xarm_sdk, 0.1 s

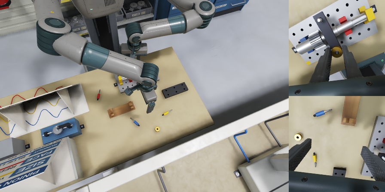R 699 11 147, -1 0 -100, -100 3 1, 122. L 459 56 95, 0 0 -100, -34 -94 0, 27. Camera 960 -148 942, -32 20 -93, 40 92 6
right.set_servo_cartesian([698.5, 11.4, 147.4, 179.7, -0.2, -91.7])
right.set_gripper_position(809)
left.set_servo_cartesian([458.6, 56.0, 95.1, -179.9, -0.1, -20.0])
left.set_gripper_position(176)

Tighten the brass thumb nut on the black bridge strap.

right.set_servo_cartesian([698.6, 11.2, 147.6, 179.7, -0.3, -91.7])
left.set_servo_cartesian([458.6, 56.3, 95.2, -179.9, 0.0, -34.5])
left.set_gripper_position(0)
